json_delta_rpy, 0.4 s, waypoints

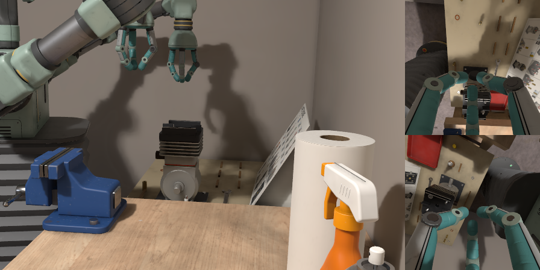R 349 -74 409, 0 0 -100, -93 37 0, 16, tips 0 -16 146, 14 8 147, -14 8 147. L 507 234 350, 0 1 -100, 94 33 1, 17, tips 0 16 146, 14 -8 147, -14 -8 147. Base. Camera 314 -1334 494, 16 97 -21, 99 -16 3

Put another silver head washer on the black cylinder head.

{"right": {"position": {"x": -1.7, "y": 0.2, "z": -184.6}, "rotation": {"roll": -0.2, "pitch": 0.0, "yaw": -11.4}, "grip": 0.12, "thumb": {"thumb_x": 0.0, "thumb_y": -0.8, "thumb_z": 0.4}, "index": {"index_x": 0.2, "index_y": 0.6, "index_z": -0.2}, "middle": {"middle_x": -1.0, "middle_y": 0.3, "middle_z": 0.1}}, "left": {"position": {"x": -0.3, "y": 0.0, "z": 0.2}, "grip": 0.11, "thumb": {"thumb_x": 0.0, "thumb_y": -0.1, "thumb_z": -0.1}, "index": {"index_x": -0.1, "index_y": -0.3, "index_z": 0.1}, "middle": {"middle_x": 0.3, "middle_y": 0.1, "middle_z": -0.1}}, "base": {"forward": -0.1, "left": -0.2, "turn_left": 0.0}}
